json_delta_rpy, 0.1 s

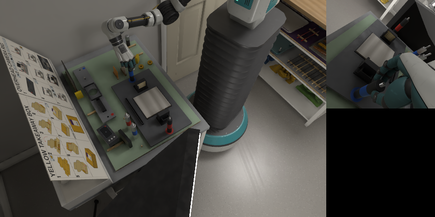R 507 -335 948, 0 1 -100, 17 99 1, 18, tips 15 30 124, 24 63 125, 6 63 125, -10 40 61, -21 40 54. Base. Camera 1028 409 1948, -38 -36 -85, -68 73 -1

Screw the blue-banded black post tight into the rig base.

{"arm": {"position": {"x": -0.8, "y": 0.1, "z": 0.2}, "rotation": {"roll": -0.5, "pitch": 0.1, "yaw": -10.9}, "grip": 0.04}}
